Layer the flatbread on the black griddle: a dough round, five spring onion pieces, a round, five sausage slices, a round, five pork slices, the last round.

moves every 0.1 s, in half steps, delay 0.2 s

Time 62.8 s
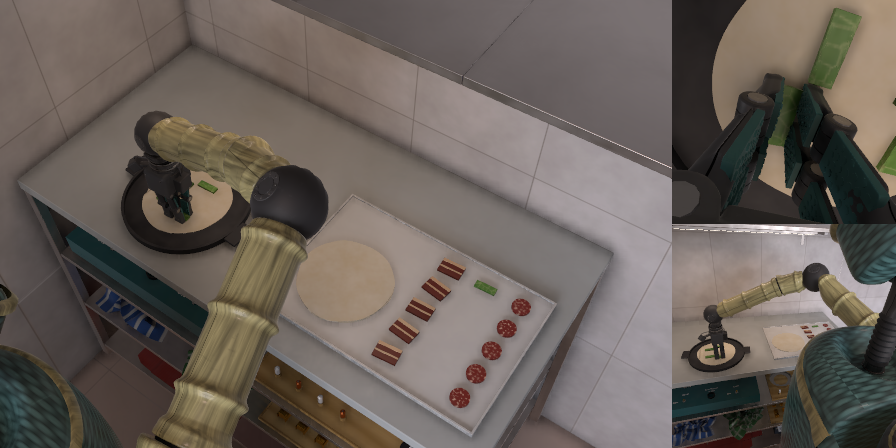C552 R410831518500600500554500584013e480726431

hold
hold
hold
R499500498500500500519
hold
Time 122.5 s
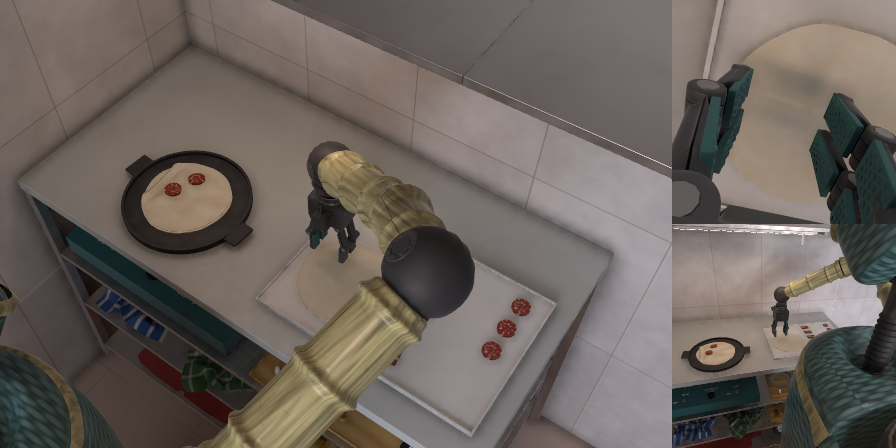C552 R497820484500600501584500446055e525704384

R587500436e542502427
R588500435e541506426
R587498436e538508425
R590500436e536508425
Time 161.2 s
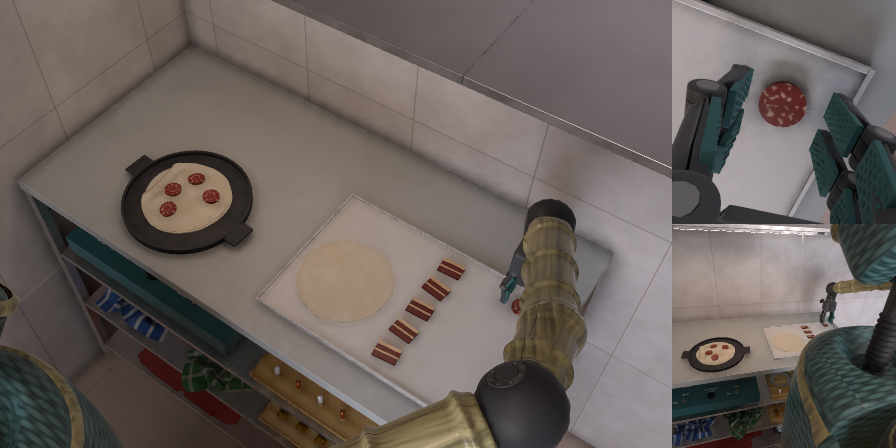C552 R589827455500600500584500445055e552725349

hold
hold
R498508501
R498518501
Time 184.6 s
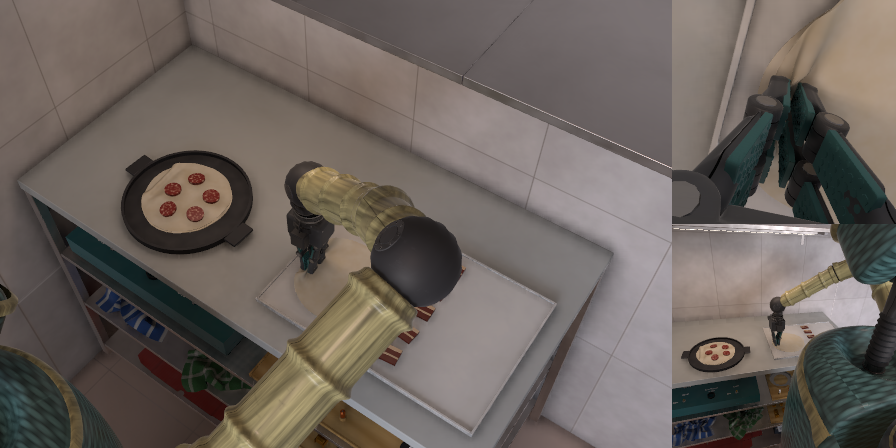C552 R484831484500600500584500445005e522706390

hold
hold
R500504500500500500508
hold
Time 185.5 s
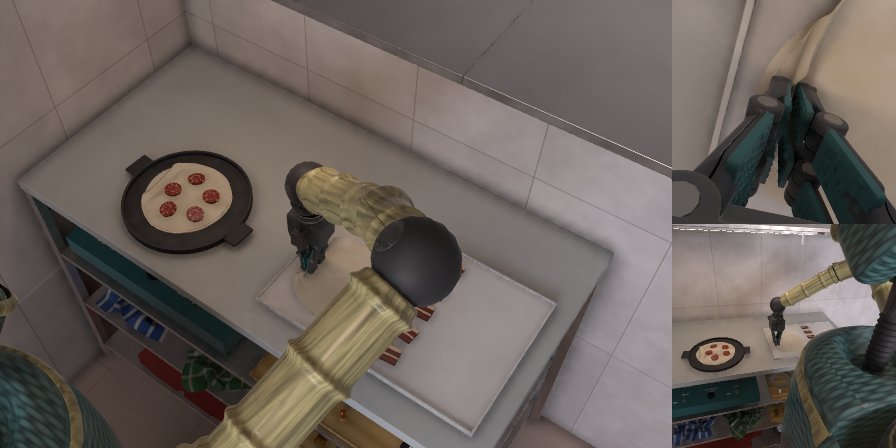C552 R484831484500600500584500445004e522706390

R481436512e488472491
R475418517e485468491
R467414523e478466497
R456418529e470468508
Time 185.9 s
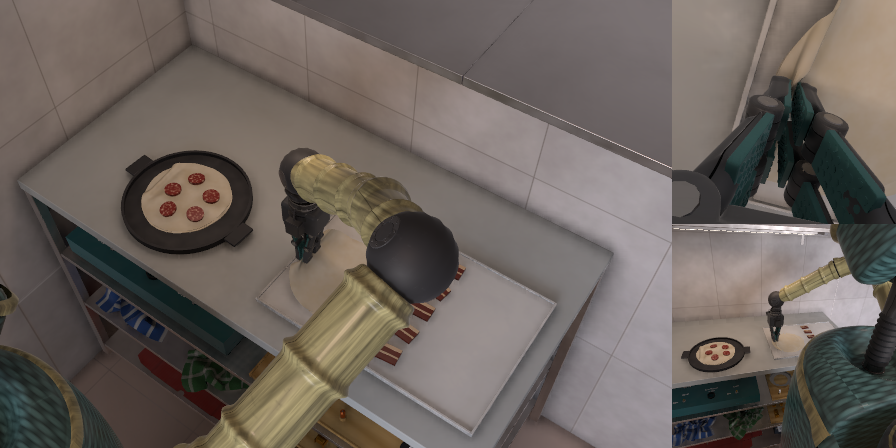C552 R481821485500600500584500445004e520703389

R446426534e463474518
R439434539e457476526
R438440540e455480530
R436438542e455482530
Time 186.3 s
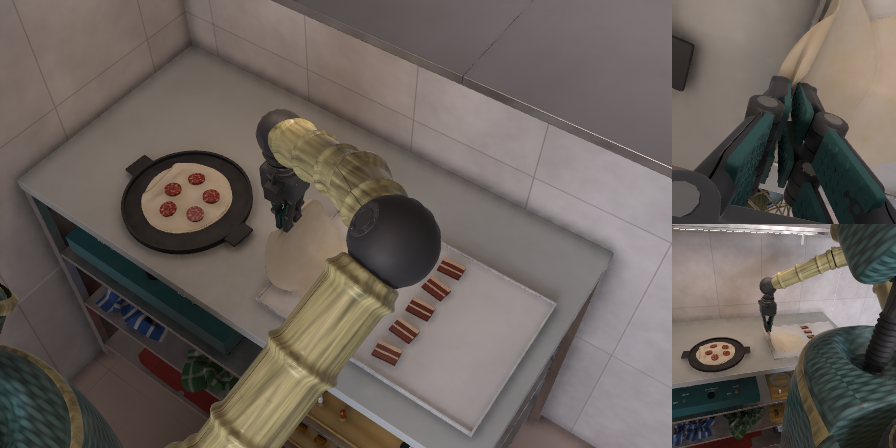C552 R471804492500600500584500445004e514695390

R436440542e452484529
R434442543e450486531
R433448544e448490535
R428458548e445496540
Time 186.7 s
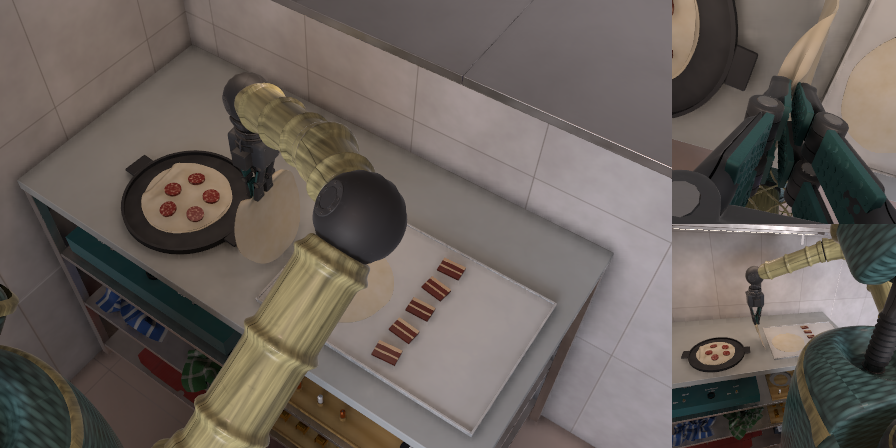C552 R457791501500600500584500445004e504691396

R427484549e441508548
R424512548e441520555
R425536547e444530558
R430548546e445536557
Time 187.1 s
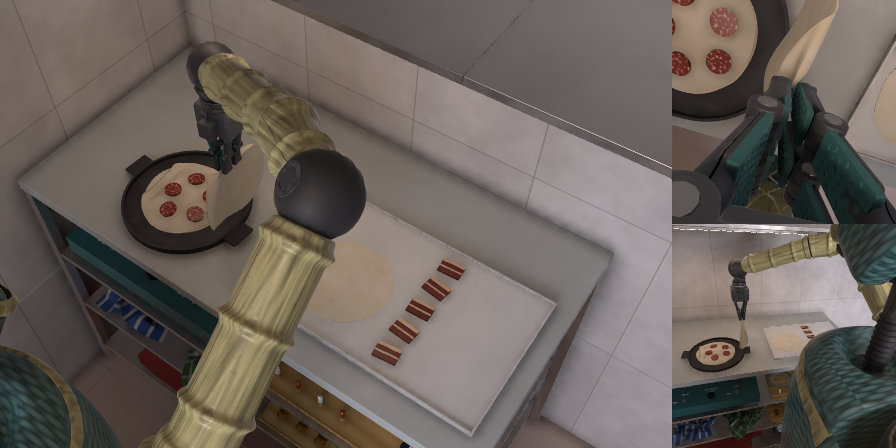C552 R441784511500600500584500445004e492690405

R434556543e447538553
R438562540e449544552
R439566539e451548551
R439568539e449552549
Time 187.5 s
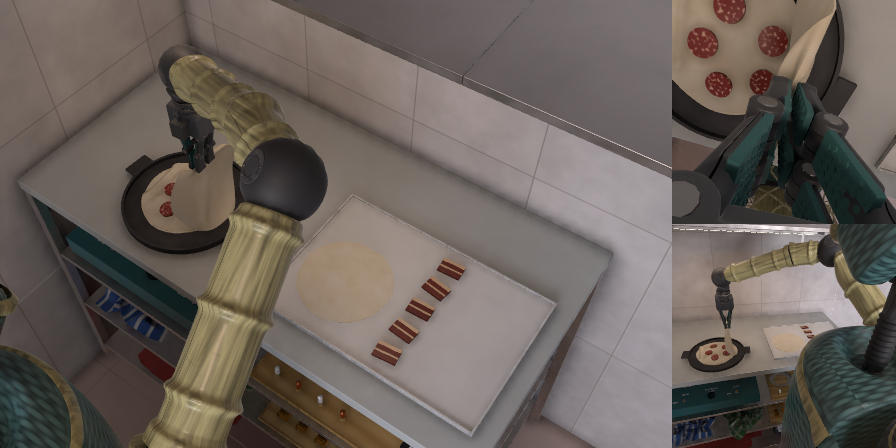C552 R426795521500600500584500445004e480698418

R439568539e447552546
R441568538e446556544
R442566539e443558541
R444566538e444560538
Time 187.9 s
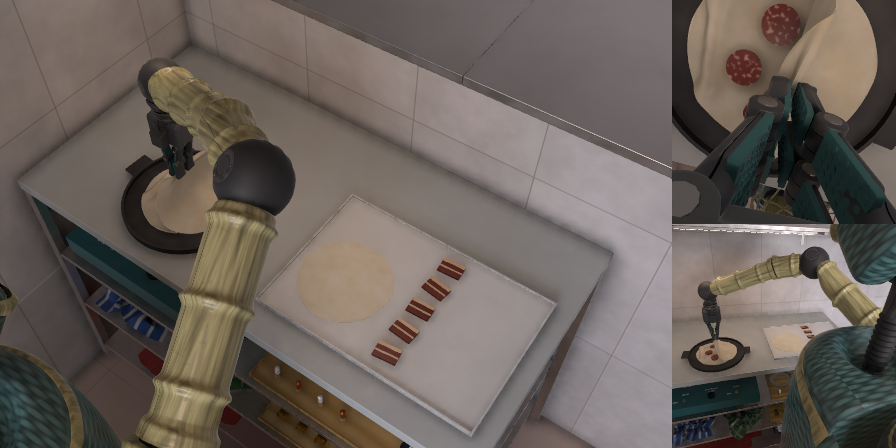C552 R413809530500600499584500445004e468710429

R449560532e450556533
R458550527502500499500
R470534520
R480522513
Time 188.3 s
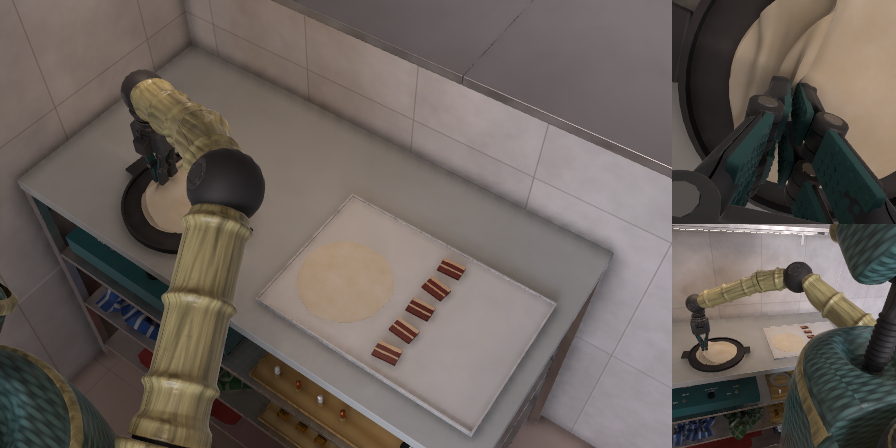C552 R401823538500600499584500445004e456723437

R495516504
R506516495
R508516494
R506514495
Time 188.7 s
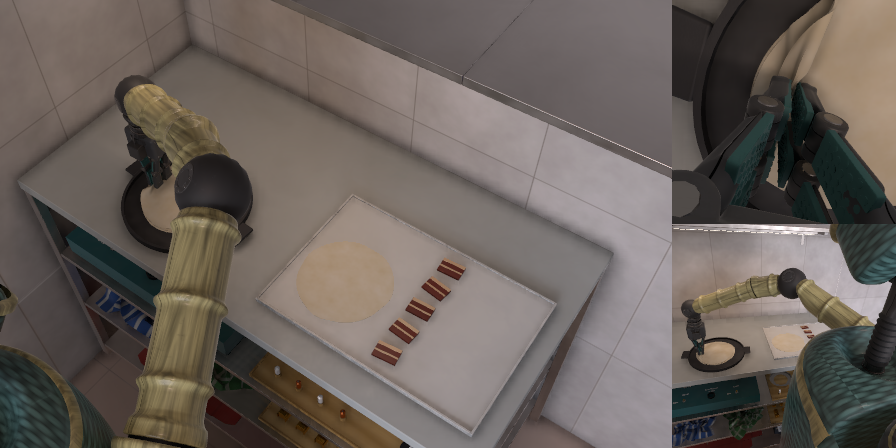C552 R398828540500600500584500445004e450728440

hold
hold
hold
hold
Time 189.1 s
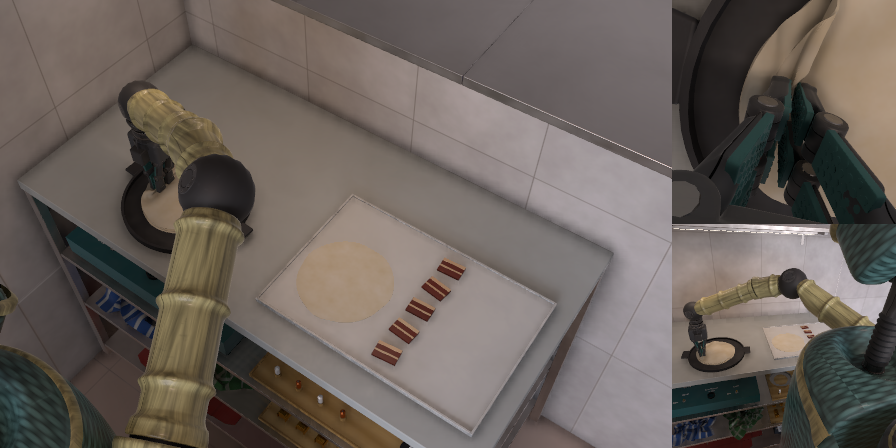C552 R398830539500600500584500446004e452729440

R495502504500500500510
R489500509500500500522
R485500509e492518506
R486498508e499520506
hold
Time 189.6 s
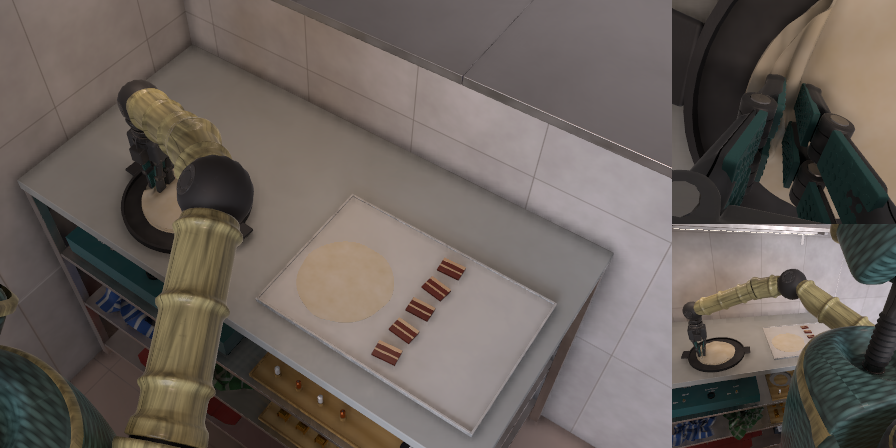C552 R398830540500600500584500445020e450729440

R497500500
hold
hold
hold
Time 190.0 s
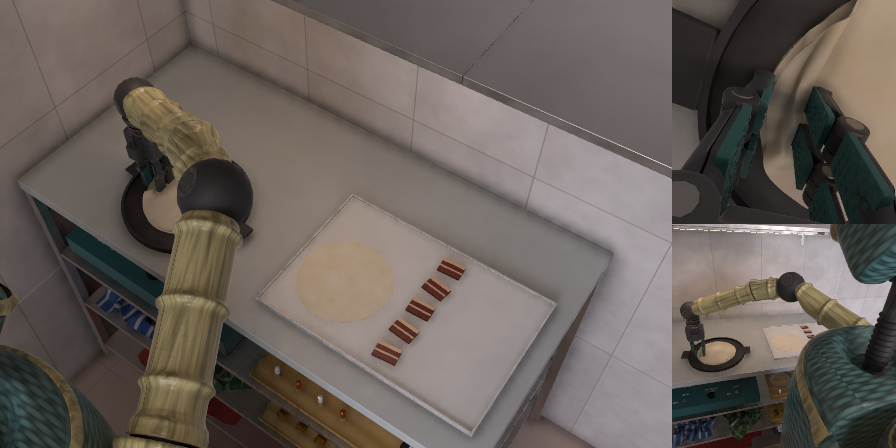C552 R396830541500600500584500445026e450732441

R500480500500496500500
R505458496500492500500
R527448476500484500500
R552452453500476500515e572446470
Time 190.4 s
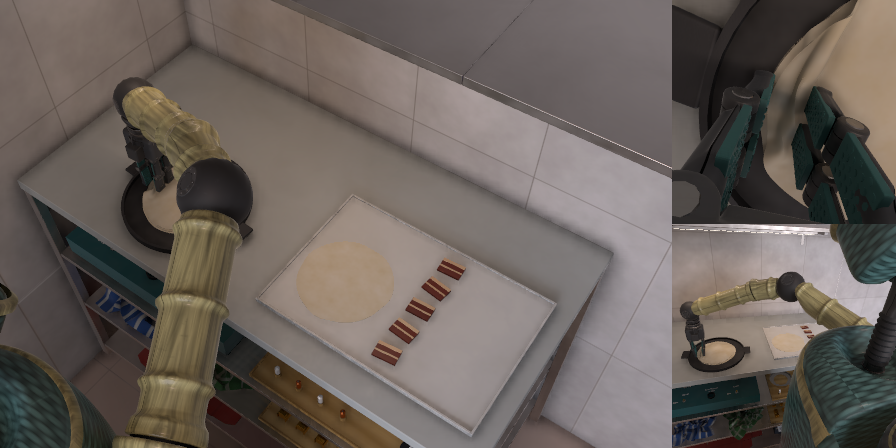C552 R396828541500600500584500446026e450731441

R571466438498474501500e594450461
R579484432498474501500e598458457
R579496429498472501500
R580498426498472501500
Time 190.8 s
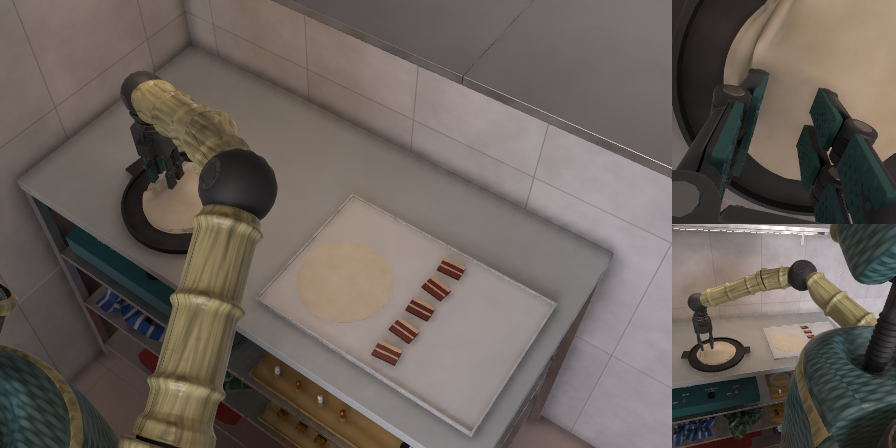C552 R406819532500600500592500460041e463720435

R582498427498472501500e589472449
R581498428498472501500e590478446
R581502428497474500500e587484446
R581500428499474498500e583484441
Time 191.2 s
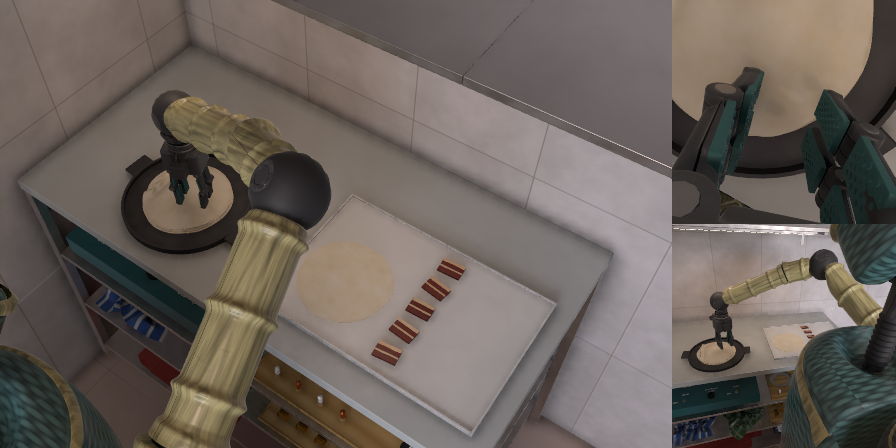C552 R423818517500600501598500480041e483712424

R581500428500472500500e581488438
R581500428498472501500e578490435
R581500428497474500500e576494434
R581500428497474500500e573494431
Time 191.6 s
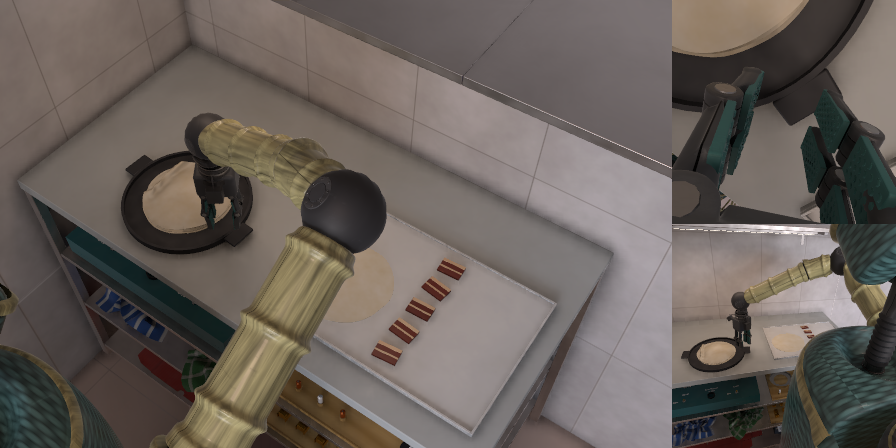C552 R440818501500600501600500501041e502708411

R581500428497472500500e572500430
R579500429500472500500e568500425
R579502429500474500500e566502422
R579500429497474500500e563504418
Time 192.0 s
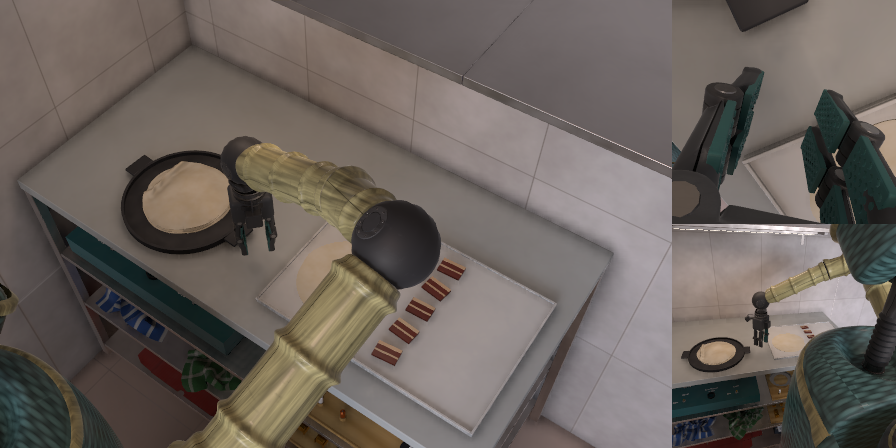C552 R458818485500600500598500521041e518707395

R579500429497472500500e561508418
R579500429500472500500e557508413
R579498429500474500500e555510410
R579500429497474500500e550516411
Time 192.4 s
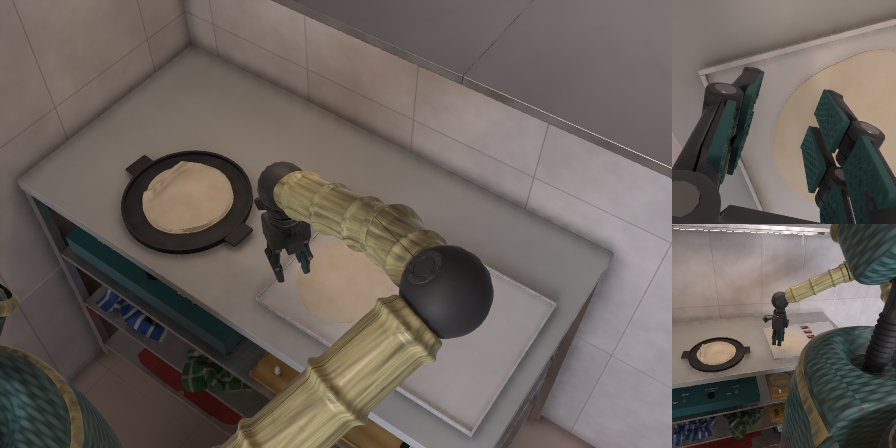C552 R475819470500600500591500541041e532708377

R579500429497472500500e545516407
R578500430499472498500e541516406
R579498429499474498500e538518402
R578500430500474500500e534522403
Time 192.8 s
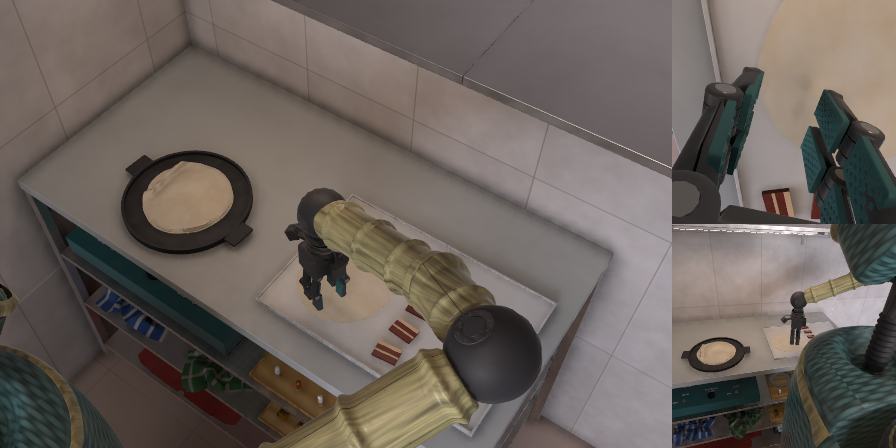C552 R493819454499600500581500559041e544711356

R577506433500474500500e530524404
R572512437499474498500e524528413
R557520449499472498500e518530435
R540530464499474498500e514528459
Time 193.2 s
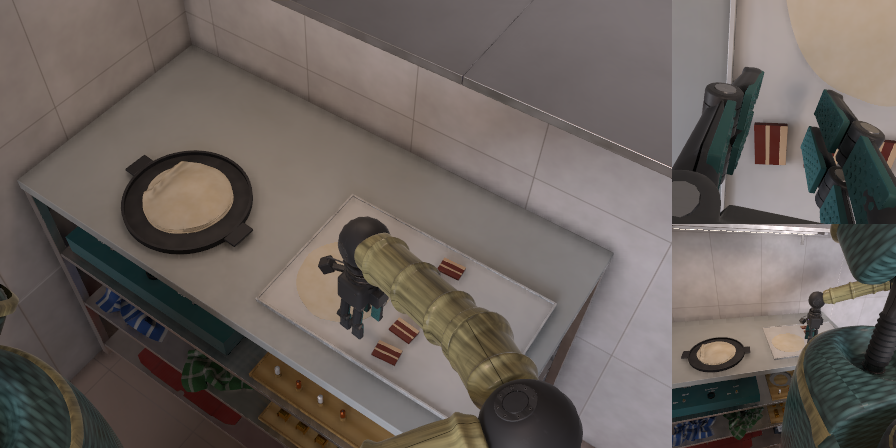C552 R510819439500600501567500574041e551716334

R521532481497480500500
R506526495500484500500
R498514501
hold
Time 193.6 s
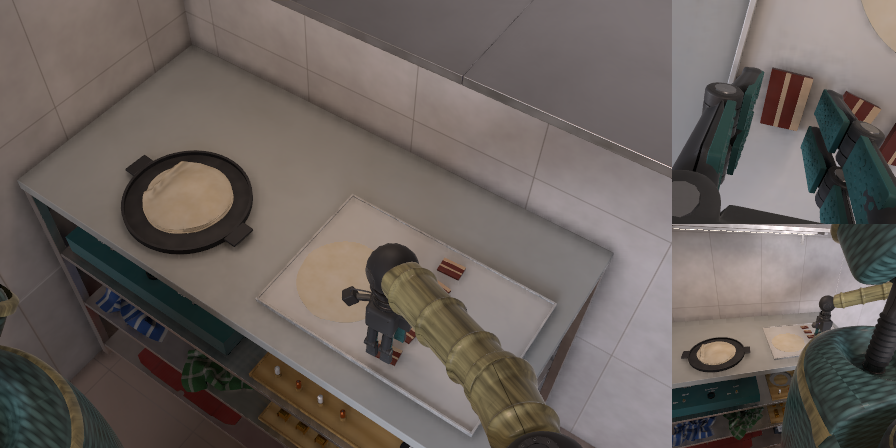C552 R520825430500600500552500585041e555722324

hold
hold
R500508503
R501518504
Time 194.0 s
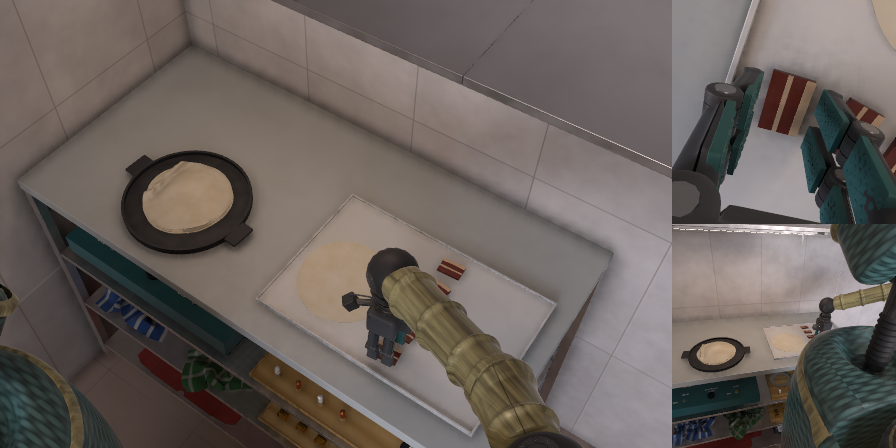C552 R520827430500600501549500587041e555722324

R500524503
R498520501
R498512501
R498508501
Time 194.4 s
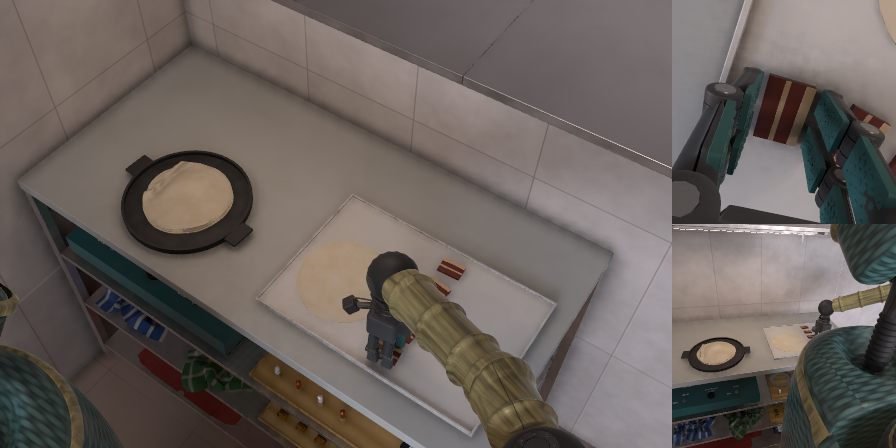C552 R520831431500600500549500587041e555723326

hold
hold
R500502500498498501490
hold
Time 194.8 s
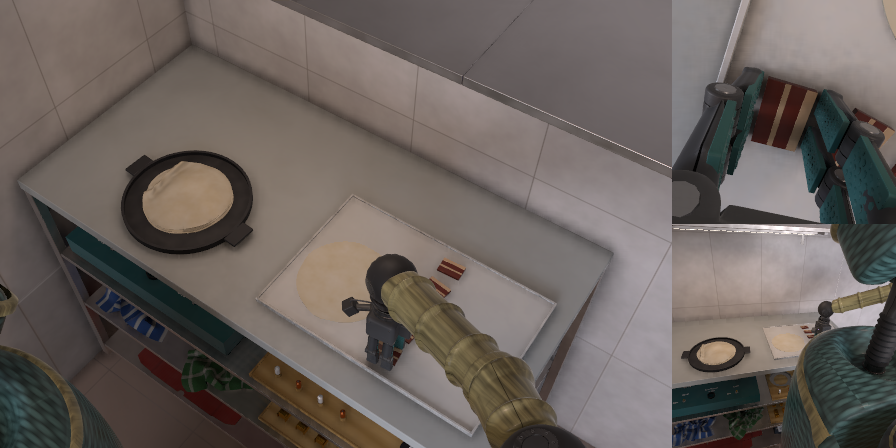C552 R520832431500600501549499587041e555724327

R500502500500500500500
R497504500500500500497
hold
hold
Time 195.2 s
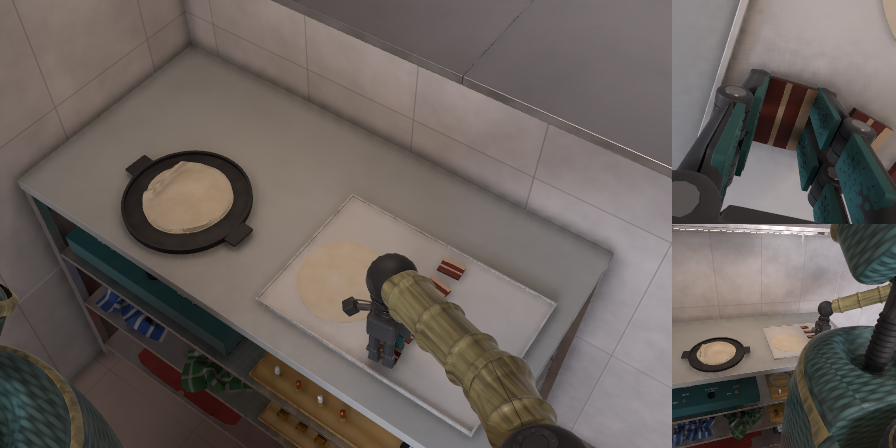C552 R520832431500600501548499587031e555723327

R499502498
R499494498
R497484500e501500494
R494470505e499494496
R489464509e496486501
R484466515e493482510
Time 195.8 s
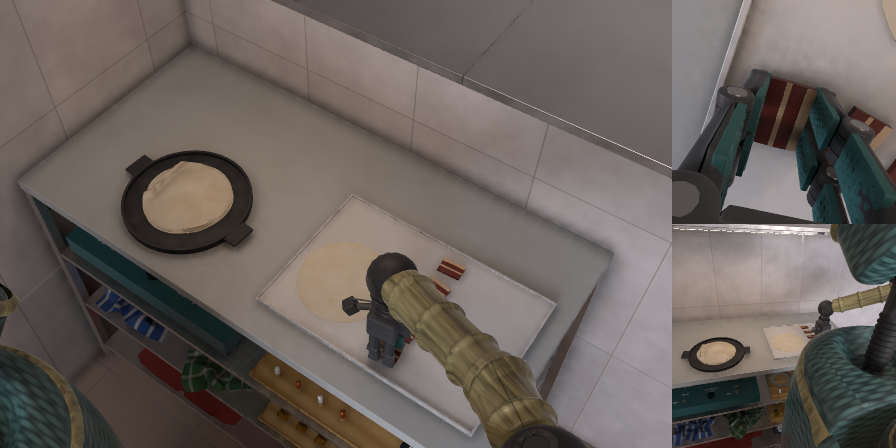C552 R520830431500600500548500588031e555723326

R481472517e492484519
R487484513e494490515
R494494505e498498507
hold
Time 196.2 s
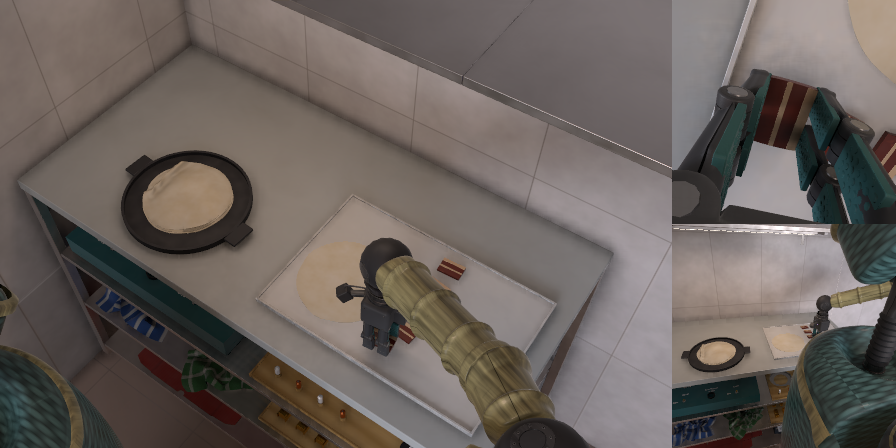C552 R517823434500600500548500588031e554720328

R500500500
hold
hold
R483496513
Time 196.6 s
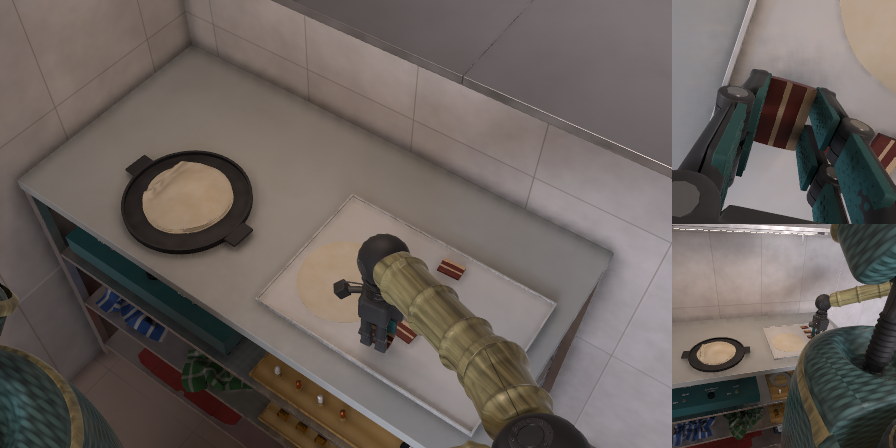C552 R516823434500600500548500588031e554720329

R464492532
R442490552499502498500e482482572
R427488566e475482589
R419488572e469480597
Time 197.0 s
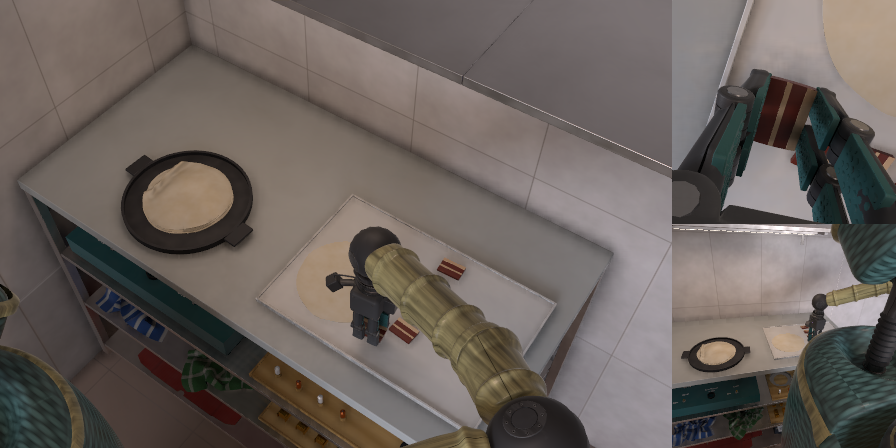C552 R511822439500600500549500587031e552718333

R418488573501502502496e463482596
R416490575501502502490e460486596
R417494576e458490596
R417496576500502500510e453494597
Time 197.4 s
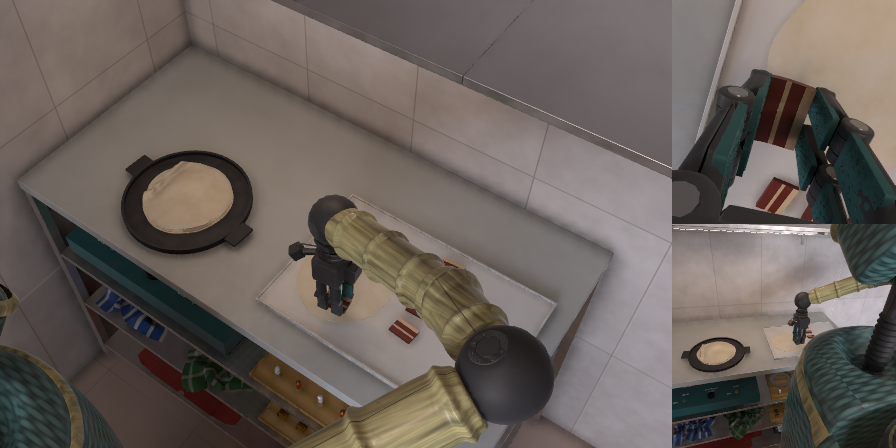C552 R494819455500600500550500587026e546714354

R435498557e464498571
R469500526
hold
hold
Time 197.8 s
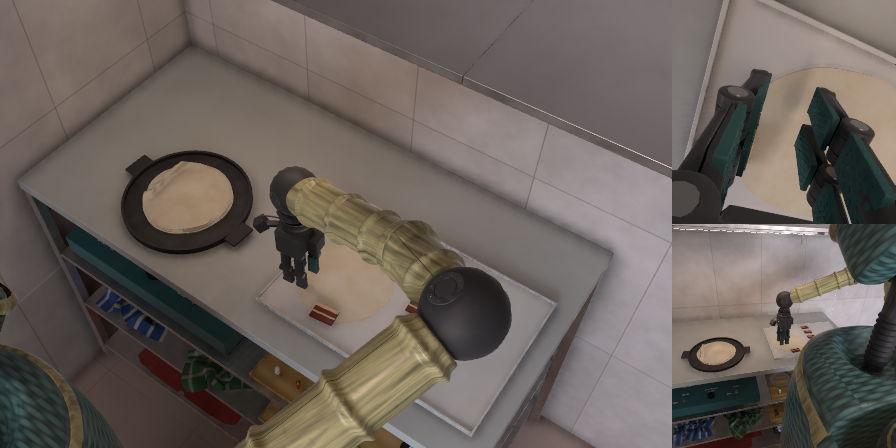C552 R478819469500600499551501586031e536712374

R509506488500500500511
R518512474
R531520456500498500500
R541524446e533514447
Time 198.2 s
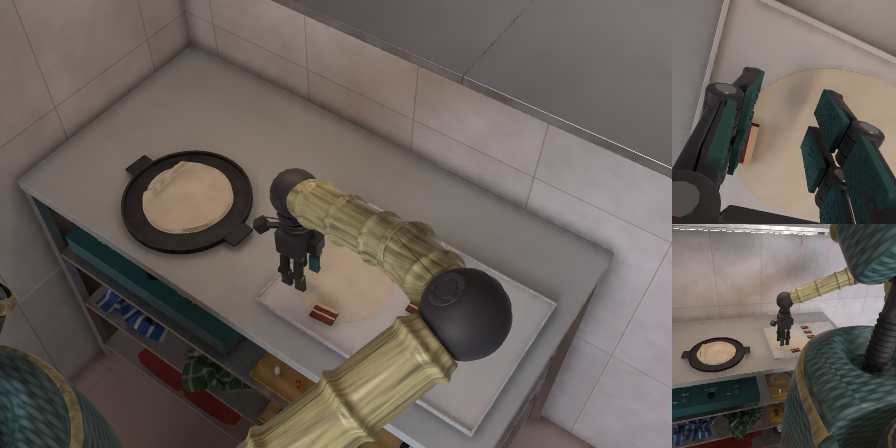C552 R479820467500600499551501586042e536712374

R538524448501498502500e534520446
R531520458501496502500e526514455
R522514470e517506467
R514508482e510504480
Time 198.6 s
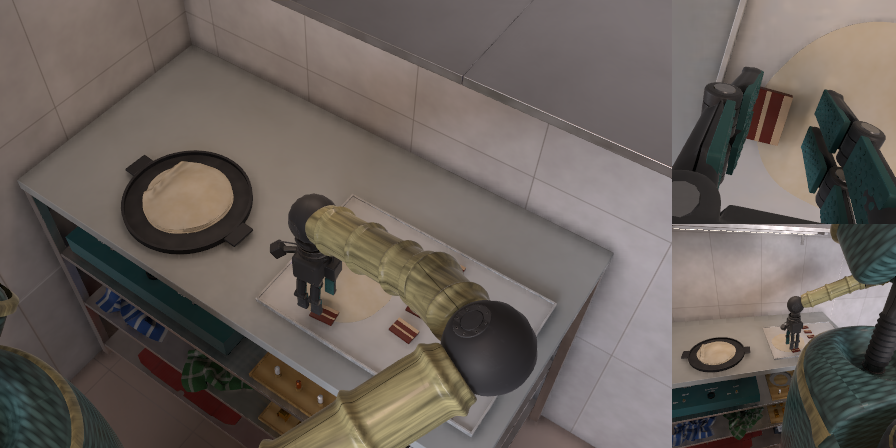C552 R487825456499600500549500587042e543715364

R505504491e504502492
R502502496e502500496
hold
hold
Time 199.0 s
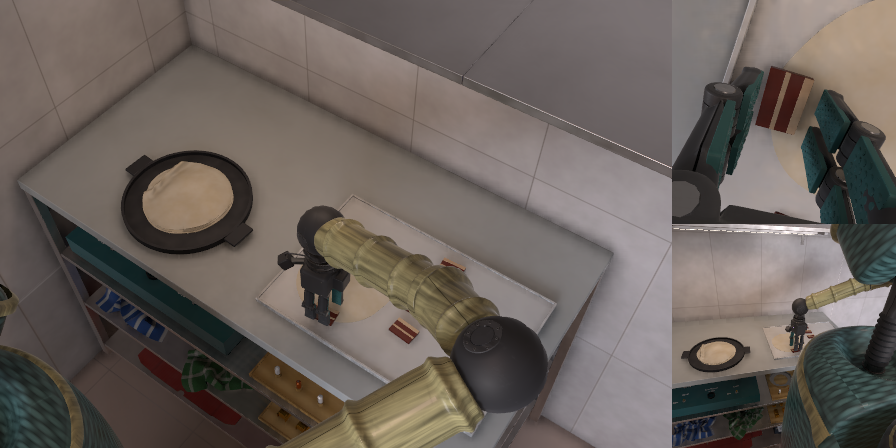C552 R490826453499600500548500587042e545716359

hold
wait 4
R494512499502498499500
R490522500
R493524500
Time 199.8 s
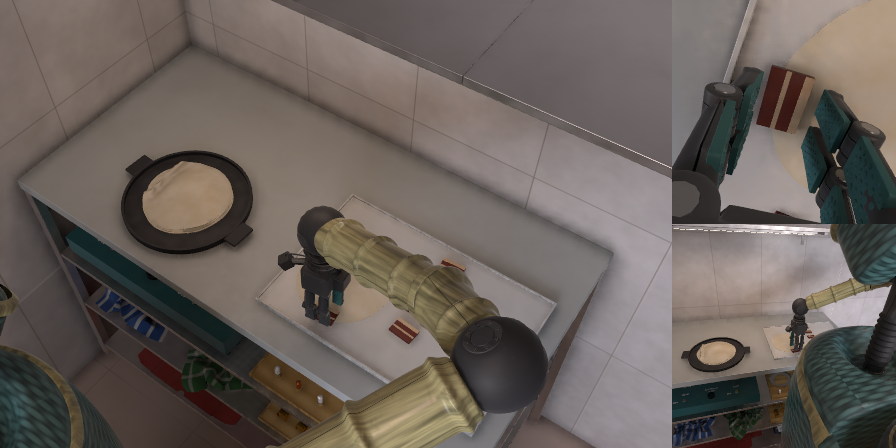C552 R490826453500600500548500587042e545716358

R498518501
R500512500
R500506500
hold
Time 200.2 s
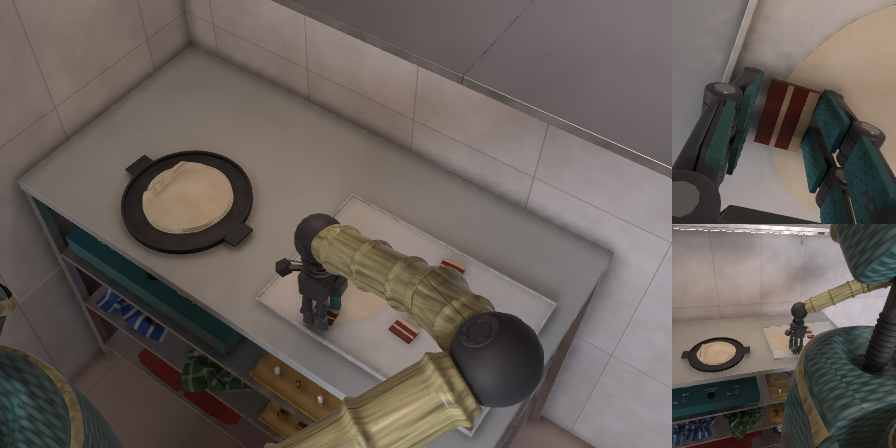C552 R489831452500600501548500588042e545717361

hold
R500502500498500501497
R500498500498500501489
hold
hold
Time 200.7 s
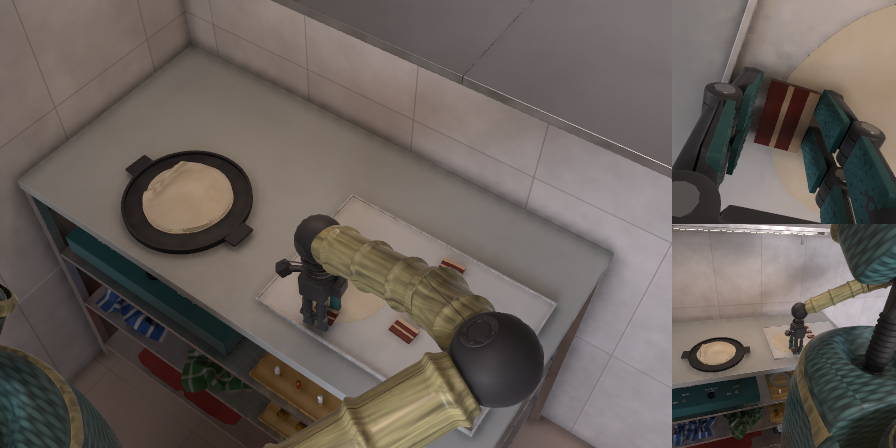C552 R489831452500600501548499588042e545717361

R497500500500500500497
R497498500e503504498
R500492500500500500496e502500496
R500486500500500500509e501496494
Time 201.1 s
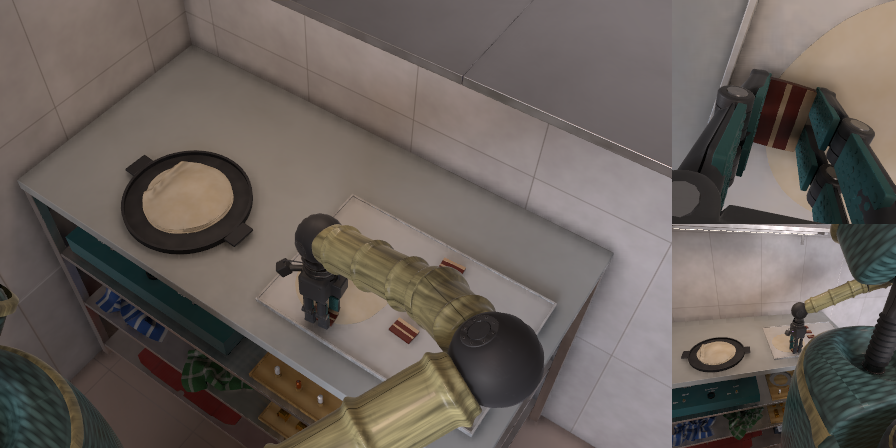C552 R489831453500600500548500588031e545717361

R495474504e496490498
R490466510e493484500
R485466517e489486511
R482472519
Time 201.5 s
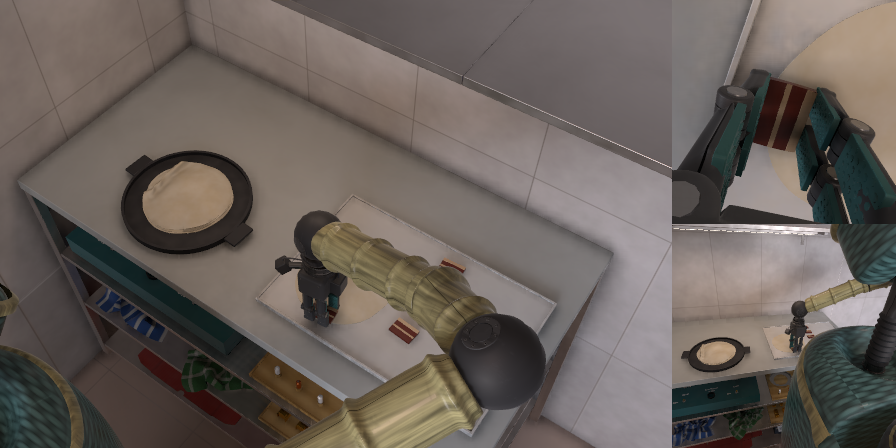C552 R489828453500600500548500588031e545716360

R487484513
hold
hold
hold
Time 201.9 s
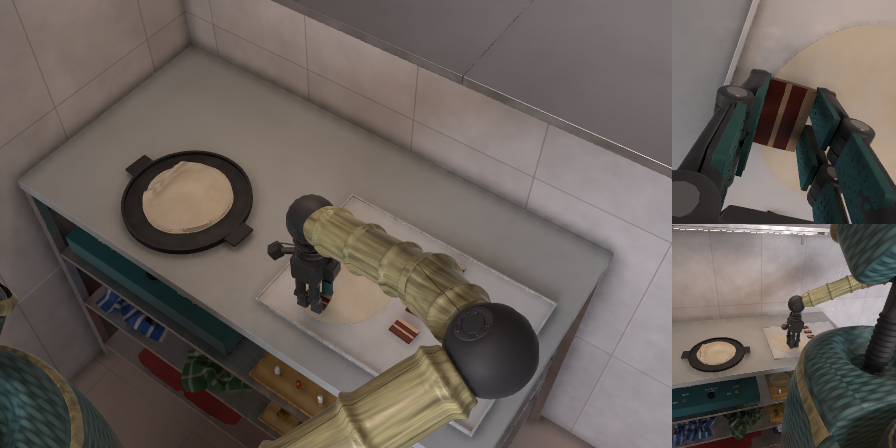C552 R486822456500600500548500588031e543713362

R482496516
R464492532
R446488554499502498500e466494564
R431486568e455496580
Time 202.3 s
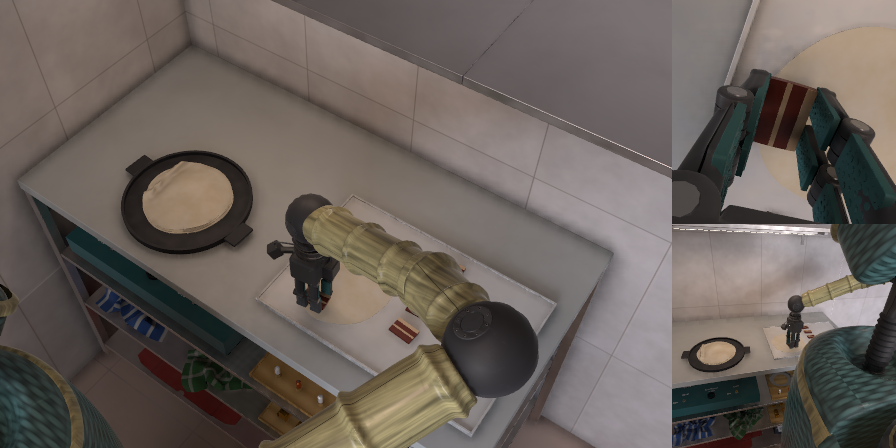C552 R485822457500600501548500588031e542713364

R423488577500502500500e447496589
R421490578e443498587
R418494578500502500500e440504586
R418498578e438508583
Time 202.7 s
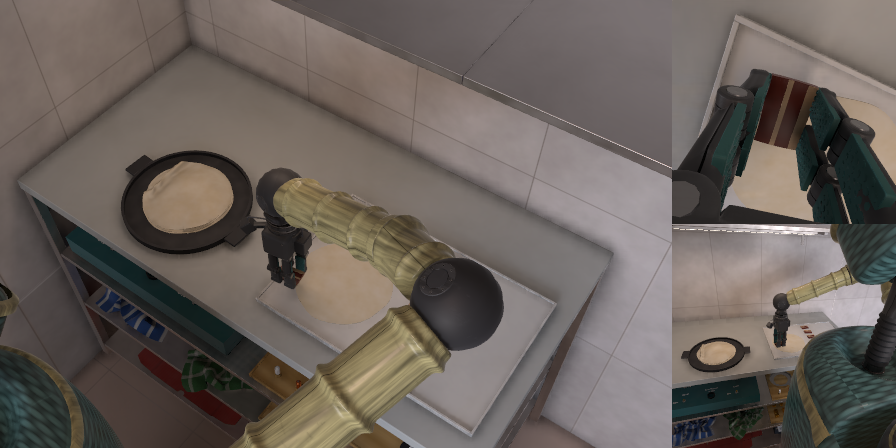C552 R471819471500600500549500587031e532712380

R420498579503502500500e435510580
R420498579503502500500e433514577
R420500579503502500500e429516575
R420500579e426518572
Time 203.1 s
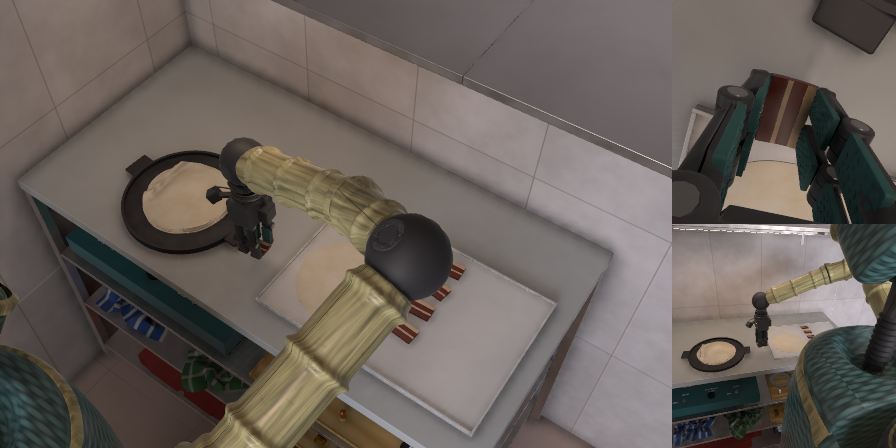C552 R453818488500600499550501586031e519713399

R420500579502502499500e424522568
R421500578502504499500e422524565
R423500580e419526562
R420500579501502502500e417528559
